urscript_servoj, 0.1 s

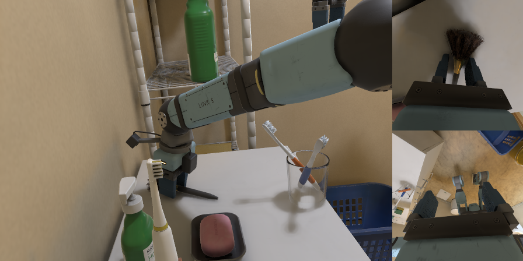R joints 106 2 -86 75 -75 98 -105, 578 98 315, 0 0 -100, 0 -100 0, 94. L joints 97 57 -121 66 99 -58 -157, 699 624 17, 19 6 -98, 27 -96 0, 36. Torso joints 244. Camera 188 1018 378, 68 -65 -34, -71 -69 -11
servoj([1.8504, 0.0318, -1.5078, 1.3071, -1.3175, 1.7101, -1.8394]) # right
rq_move(0) # right
servoj([1.6843, 0.9995, -2.1058, 1.1538, 1.7301, -1.0111, -2.7367]) # left
rq_move(157) # left
set_torso([0.244])

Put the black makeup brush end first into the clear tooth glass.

rq_move(244) # left
